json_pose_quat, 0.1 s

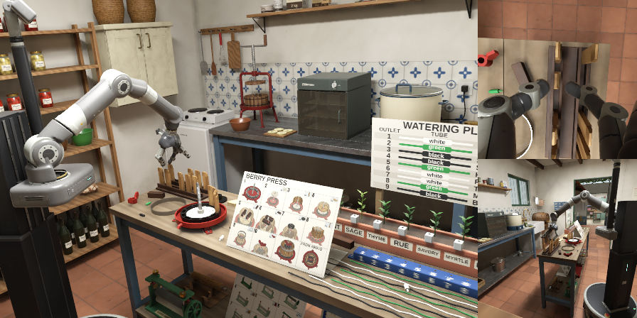R 308 622 171, -31 20 -93, 55 84 0, 22, tips 0 -24 175, 30 122 159, 0 21 178, -30 125 157. Base. Camera 1025 -1343 799, -16 94 -30, 99 14 -8
{"arm": {"position": [0.308, 0.622, 0.171], "rotation": [0.180, -0.280, -0.942, -0.052], "gripper": 0.022, "thumb": [0.000, -0.024, 0.175], "index": [0.030, 0.122, 0.159], "middle": [0.000, 0.021, 0.178], "ring": [-0.030, 0.125, 0.157]}, "base": [0.000, 0.000, 0.000]}

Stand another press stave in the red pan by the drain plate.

{"arm": {"position": [0.303, 0.626, 0.171], "rotation": [0.181, -0.280, -0.941, -0.055], "thumb": [0.000, -0.023, 0.175], "index": [0.030, 0.126, 0.156], "middle": [0.000, 0.022, 0.178], "ring": [-0.030, 0.124, 0.157]}}
